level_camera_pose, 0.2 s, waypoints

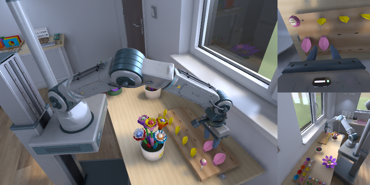R 262 638 479, 4 100 2, -33 0 94, 45. Base. Camera 704, -5 59 81, 100 9 0
R565659370504600502467500594045 B500500500

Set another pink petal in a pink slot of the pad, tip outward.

R565660370505600501467500594045
